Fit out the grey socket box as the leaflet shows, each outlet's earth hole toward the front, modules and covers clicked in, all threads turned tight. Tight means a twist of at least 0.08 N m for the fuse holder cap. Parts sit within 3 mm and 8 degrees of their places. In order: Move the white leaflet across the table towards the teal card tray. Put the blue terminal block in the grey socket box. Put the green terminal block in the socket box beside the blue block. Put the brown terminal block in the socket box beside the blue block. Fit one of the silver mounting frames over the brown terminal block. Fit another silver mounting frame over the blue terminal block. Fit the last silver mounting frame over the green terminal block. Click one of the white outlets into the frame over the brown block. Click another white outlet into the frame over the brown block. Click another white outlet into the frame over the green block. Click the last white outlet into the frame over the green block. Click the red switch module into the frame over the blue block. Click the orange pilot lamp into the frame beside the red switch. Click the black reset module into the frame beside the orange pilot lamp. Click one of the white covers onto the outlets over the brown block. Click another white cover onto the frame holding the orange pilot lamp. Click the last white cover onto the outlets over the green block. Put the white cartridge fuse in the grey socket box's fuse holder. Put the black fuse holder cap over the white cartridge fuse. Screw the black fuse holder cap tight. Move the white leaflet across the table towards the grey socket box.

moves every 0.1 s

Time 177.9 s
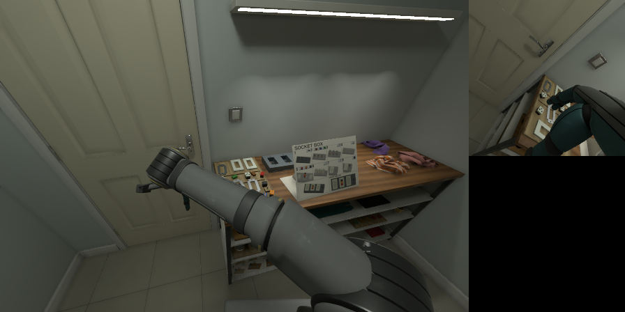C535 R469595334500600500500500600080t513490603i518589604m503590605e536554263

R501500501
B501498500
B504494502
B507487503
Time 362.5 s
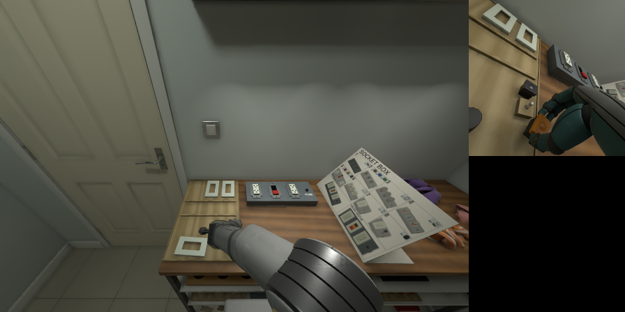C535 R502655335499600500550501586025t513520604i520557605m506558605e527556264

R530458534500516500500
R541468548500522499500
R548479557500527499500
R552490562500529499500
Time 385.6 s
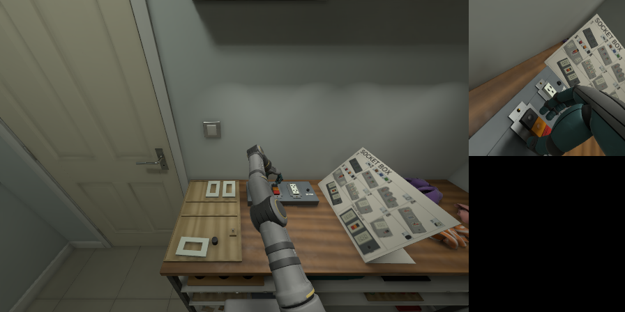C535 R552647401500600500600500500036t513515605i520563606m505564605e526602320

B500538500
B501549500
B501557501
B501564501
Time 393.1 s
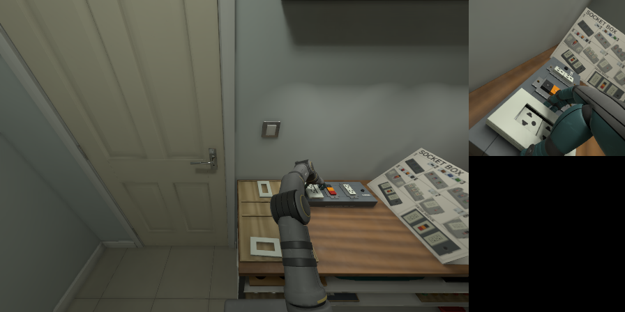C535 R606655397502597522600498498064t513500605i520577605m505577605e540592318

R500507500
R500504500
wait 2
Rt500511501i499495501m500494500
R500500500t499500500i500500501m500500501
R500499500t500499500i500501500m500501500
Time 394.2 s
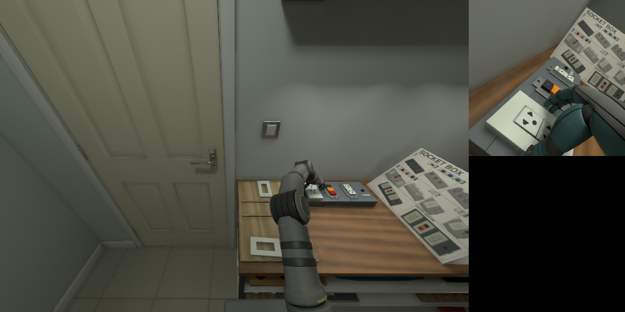C535 R606654397502597522600498498073t513495605i520581605m505581606e540592318

R501492500499493500500i500503500m500504500
R501497500496483500500
R501499501493472500500
R500500502490459498500
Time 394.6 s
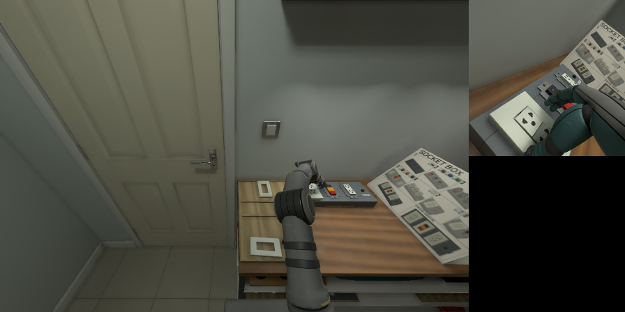C535 R606653397498599517598499520075t513495605i520583605m505584606e542589317

R501499502489451497500
R500499502489449495500
R500498502491453495500
R499499501494464495500
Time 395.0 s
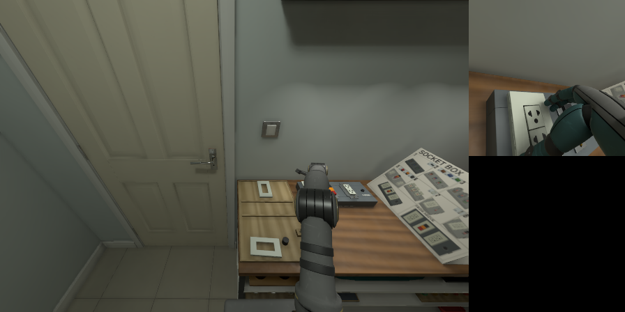C535 R605653398498600503572500570075t513495605i520583605m505584606e552582312

R500500501496476496500
R500506500498487498500
R500510500
R500511500
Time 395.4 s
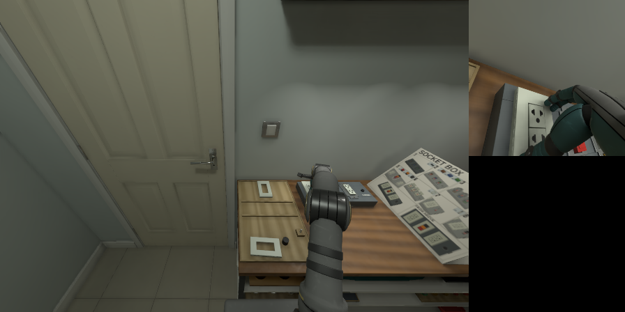C535 R606654398501600500559499580076t513495605i520583605m505584605e557581310

R499512500
R500512500
Rt500501500
hold
R499512499
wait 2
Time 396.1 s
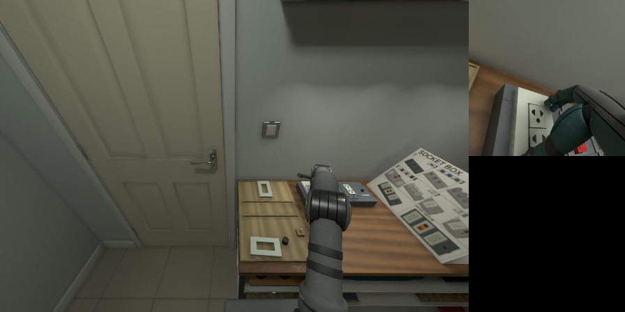C535 R606654399501600501559498581076t513494604i520583605m505583605e557581311

R500513499
Rt500502501
R500514499
R499514499
hold
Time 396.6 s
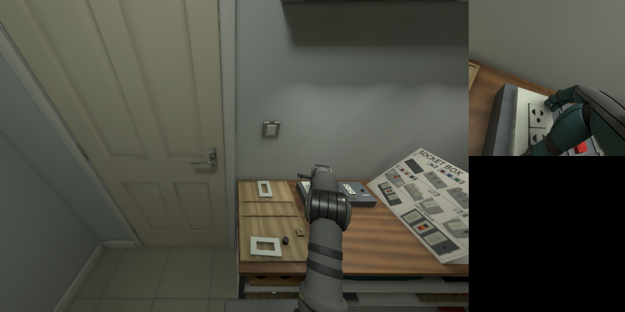C535 R606654399501600502559498581076t513495605i520583605m505583605e558581311

Rt500502500m501501502
Rt500502500
Rm501501502
hold
R500513500i500501500m501502501
R500504500
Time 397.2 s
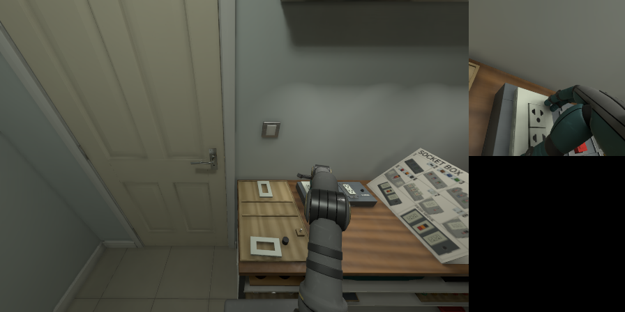C535 R606654399501600502559498580076t513494604i520584605m506584605e557581311

R498494500
R492484501499503502500m500502501
R482476503500508502500
R464479506501516503500t500499500m499499500
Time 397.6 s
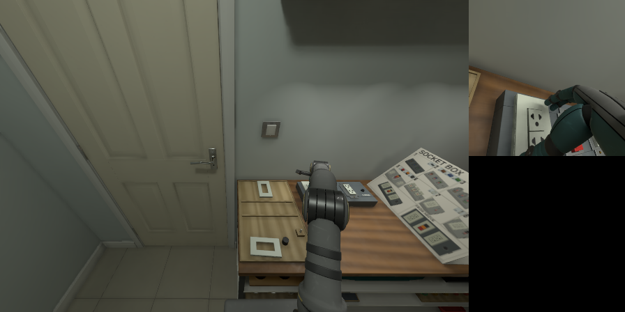C535 R602649398499600501563500577076t513496605i520584605m506586606e555579309

R446489509502524503500m500499499
R430497512503531503500m500499499
R421500513504536503500t500499500
R417504514505538502500
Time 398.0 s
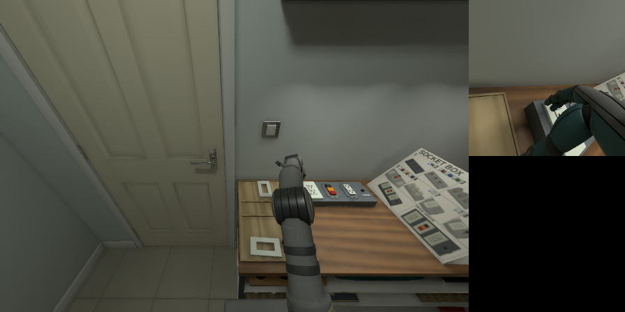C535 R579648402496600505586501550077t513494605i520584605m506585605e538581311

R416510514506538502500
R420523513506536501500
R427533512505532501500
R443535509504525500500
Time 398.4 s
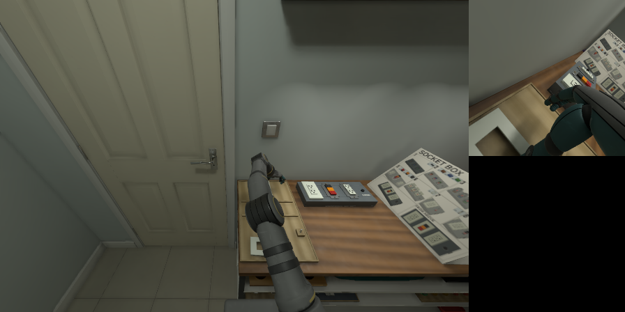C535 R553655407499599513599500512077t513494605i520584605m506585605e523595316

R461529506503517500500
R480517502501510500500
hold
R499502500500501501500
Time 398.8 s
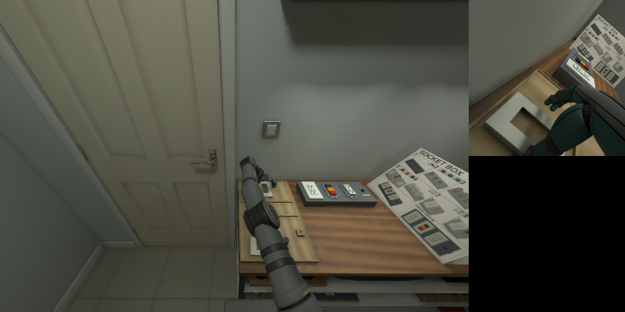C535 R545661408501599515600499499077t513494605i520584605m506585605e523607320

hold
hold
hold
R501504501
R502508501500500501500
